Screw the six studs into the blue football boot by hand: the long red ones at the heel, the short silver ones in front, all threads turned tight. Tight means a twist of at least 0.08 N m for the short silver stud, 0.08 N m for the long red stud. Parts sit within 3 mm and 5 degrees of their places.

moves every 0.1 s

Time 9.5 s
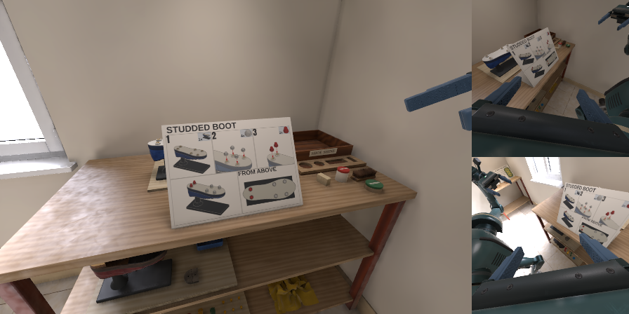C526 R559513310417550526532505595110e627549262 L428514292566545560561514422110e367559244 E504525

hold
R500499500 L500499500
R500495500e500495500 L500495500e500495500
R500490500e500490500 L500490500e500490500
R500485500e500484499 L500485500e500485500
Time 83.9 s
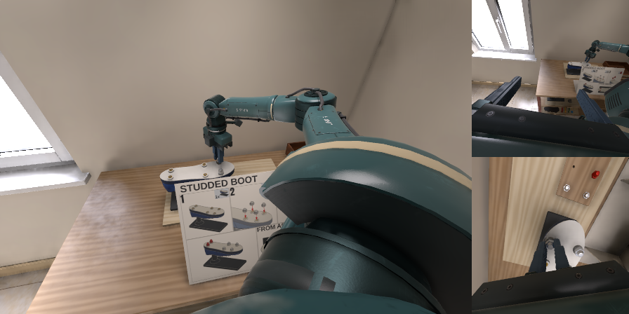C539 R483617394500600500559500420015e545547353 L406509203484545588598514510110e414554125 E446538

R500500500499555499500
R500500500499537499500
R500500500500515500500
hold
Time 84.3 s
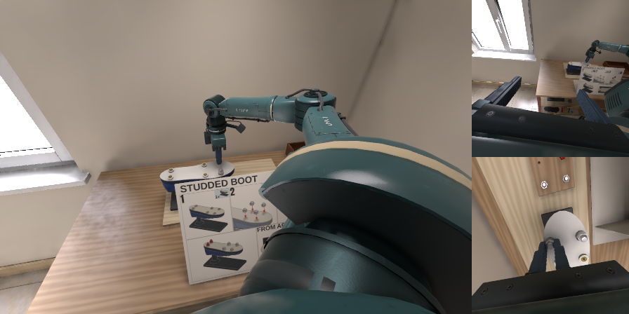C539 R483617394500600500520500402015e545548353 L406509203484545588598514510110e414554125 E446538

hold
R500500500500500500510
R500500500500500500509
hold
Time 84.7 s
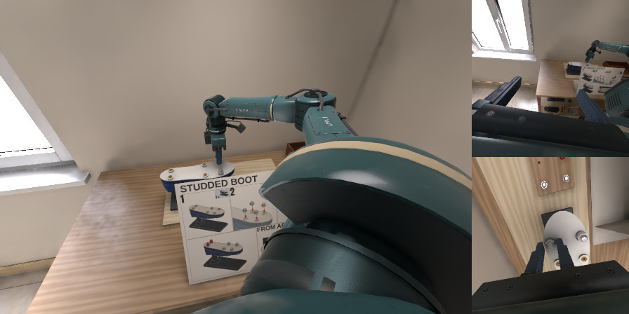C539 R484617394500600500520500402024e545548353 L406509203484545588598514510110e414554125 E446538

hold
R500500500500499500500
R500500500500482500500e500497500
R500500500500461500500
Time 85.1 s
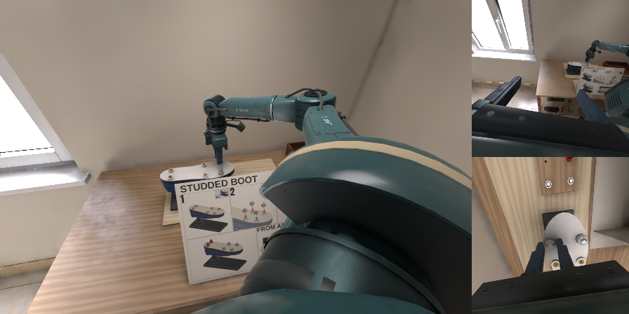C539 R484618394500600500538500407024e545548353 L406509203484545588598514510110e414554125 E446538

R500500500500449500500
R501501500501446500500
R500500500501446501500
R500499500501446500500
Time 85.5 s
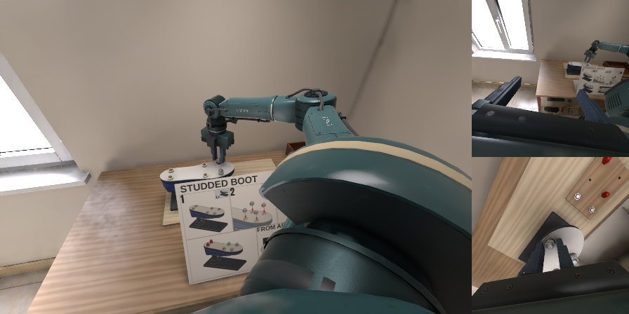C539 R483618393500600500592500462024e545548353 L406509203484545588598514510110e414554125 E446538

R500500500500445500500
R500500500500446500500e500498500
R500500500501446500500
R500500500501446500500
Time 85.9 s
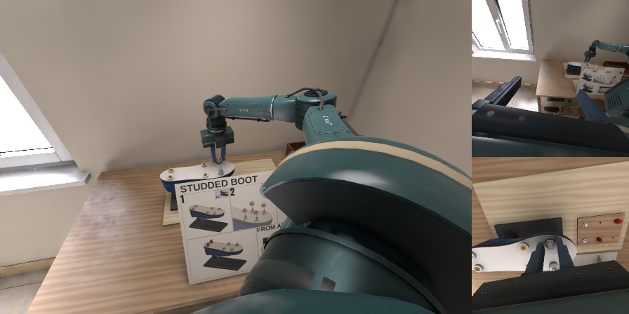C539 R484617394500600501591499541024e545547353 L406509203484545588598514510110e414554125 E446538

R500501500500446500500
R500500500500447500500
R500499500500446501500
R500500500501446501500e500497501
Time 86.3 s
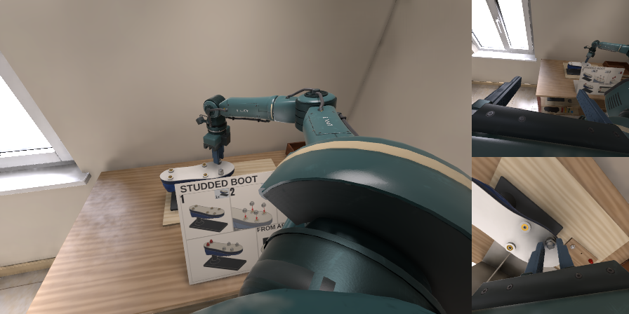C539 R484617394500600500534500594024e546548353 L406509203484545588598514510110e414554125 E446538

R500500500501446500500
R500500500501445500500
R500500500500446500500
R500500501500447500500
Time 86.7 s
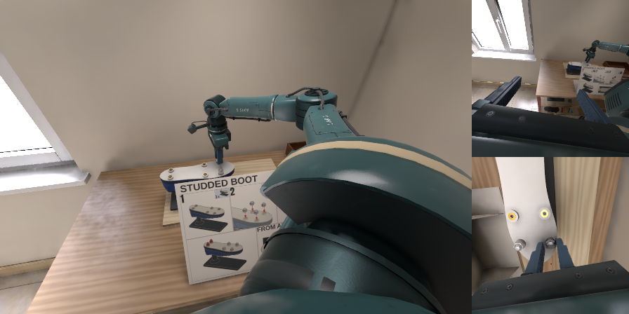C539 R484617394500600500456500590024e546547353 L406509203484545588598514510110e414553125 E446538

R499500500500445500500
R500500500501445500500
R500500500501446500500
R500500500500446500500
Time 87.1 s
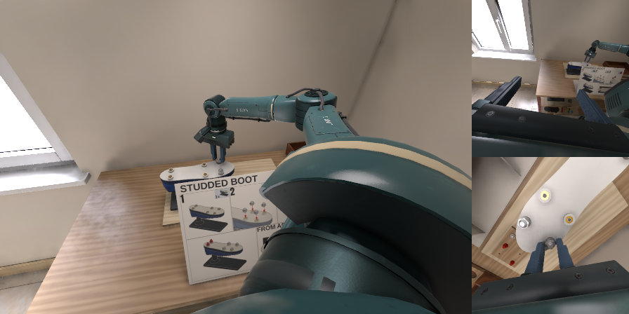C539 R483617394500600500405500530024e546547353 L406509203484545588598514510110e414553125 E446538

R500500500500446500500e498497501
R500500500500446500500
R500500500501446501500
R500500500500447500500
